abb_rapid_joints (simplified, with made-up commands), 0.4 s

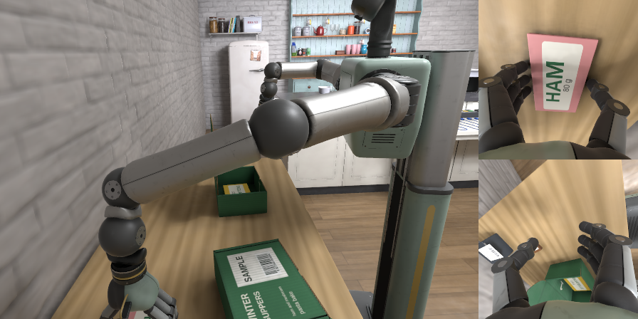R joints 115 80 -111 123 -80 -4 -37, 460 -404 154, 24 0 -97, -95 18 -24, 65, tips 0 -42 145, 23 41 146, 0 41 146, -23 41 147. L joints 93 51 -123 50 -66 21 -74, 573 572 17, 0 -1 -100, 98 22 0, 94, tips 0 57 145, 23 -55 146, 0 -54 146, -23 -54 146. Torso joints 689. Base. Camera 287 978 541, 18 -93 -34, -98 -18 -3
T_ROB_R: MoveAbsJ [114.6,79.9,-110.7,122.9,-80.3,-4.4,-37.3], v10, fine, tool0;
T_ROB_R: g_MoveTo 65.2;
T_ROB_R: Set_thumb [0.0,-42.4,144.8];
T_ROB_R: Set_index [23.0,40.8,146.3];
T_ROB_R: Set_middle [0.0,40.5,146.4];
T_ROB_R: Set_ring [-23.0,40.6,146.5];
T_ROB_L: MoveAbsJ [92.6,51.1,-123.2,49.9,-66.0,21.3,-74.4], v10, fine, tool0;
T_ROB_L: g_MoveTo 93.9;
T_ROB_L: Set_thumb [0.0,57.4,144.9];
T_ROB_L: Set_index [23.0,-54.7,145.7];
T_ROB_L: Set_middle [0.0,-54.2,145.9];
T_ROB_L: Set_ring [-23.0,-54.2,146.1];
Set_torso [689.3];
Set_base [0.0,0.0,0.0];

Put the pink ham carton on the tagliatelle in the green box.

T_ROB_R: MoveAbsJ [114.6,79.8,-110.7,122.9,-80.3,-4.4,-37.2], v10, fine, tool0;
T_ROB_R: g_MoveTo 65.9;
T_ROB_R: Set_thumb [0.0,-42.3,144.8];
T_ROB_R: Set_index [23.0,40.5,146.4];
T_ROB_R: Set_middle [0.0,41.3,146.5];
T_ROB_R: Set_ring [-23.0,41.3,146.6];
T_ROB_L: MoveAbsJ [92.5,51.4,-123.0,50.2,-65.5,21.0,-74.3], v10, fine, tool0;
T_ROB_L: g_MoveTo 72.1;
T_ROB_L: Set_thumb [0.0,52.3,144.9];
T_ROB_L: Set_index [23.0,-46.6,146.5];
T_ROB_L: Set_middle [0.0,-46.7,147.0];
T_ROB_L: Set_ring [-23.0,-47.3,146.6];
Set_base [0.0,-0.1,0.0];
